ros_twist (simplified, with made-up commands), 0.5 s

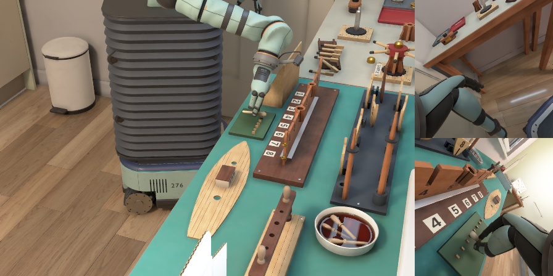R 227 -703 37, -15 6 -99, -39 -92 0, 1, tips 13 30 104, 13 50 105, 6 37 59. L 292 142 -20, -23 -13 -96, -97 9 22, 81, tips 13 10 103, 18 -89 104, 3 -90 105. Base. Camera 47 -1944 764, 4 84 -54, 100 -5 -1

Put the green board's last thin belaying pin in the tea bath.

right_twist: {linear: {x: 0.066, y: -0.028, z: 0.179}, angular: {x: 0.00, y: -0.01, z: 0.00}}
right_gripper: {position: 0.000}
right_thumb: {thumb_x: 0.000, thumb_y: 0.000, thumb_z: 0.000}
right_index: {index_x: 0.000, index_y: 0.000, index_z: 0.000}
right_middle: {middle_x: 0.000, middle_y: 0.000, middle_z: 0.000}
left_twist: {linear: {x: 0.000, y: 0.000, z: 0.000}, angular: {x: 0.00, y: 0.00, z: 0.00}}
left_gripper: {position: 0.081}
left_thumb: {thumb_x: 0.000, thumb_y: 0.000, thumb_z: 0.000}
left_index: {index_x: 0.000, index_y: 0.000, index_z: 0.000}
left_middle: {middle_x: 0.000, middle_y: 0.000, middle_z: 0.000}
cmd_vel: {linear: {x: 0.000, y: 0.000}, angular: {z: 0.000}}
